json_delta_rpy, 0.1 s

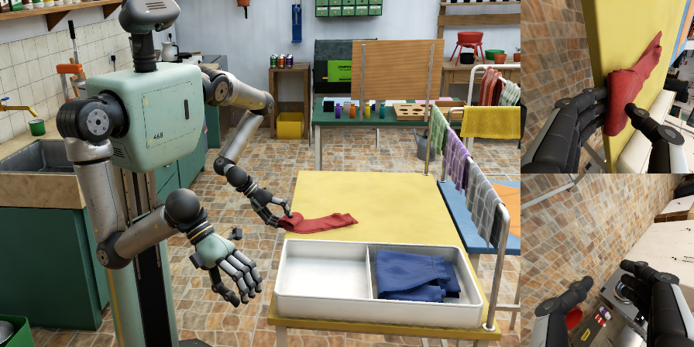R 579 -263 223, 66 0 -75, 75 0 66, 40, tips 0 -30 145, 23 28 147, 0 28 147, -23 28 147. L 238 403 17, 71 21 -67, 64 17 74, 24, tips 0 35 144, 23 -8 147, 0 -7 147, -23 -5 147. Base. Camera 1162 -954 869, -56 74 -37, 81 59 -4

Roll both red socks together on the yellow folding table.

{"left": {"position": {"x": 0.0, "y": 0.1, "z": 1.7}, "rotation": {"roll": -0.2, "pitch": 0.8, "yaw": 0.0}, "grip": 0.16, "index": {"index_x": 0.0, "index_y": -1.7, "index_z": 0.2}, "middle": {"middle_x": 0.0, "middle_y": 1.9, "middle_z": 0.0}}}
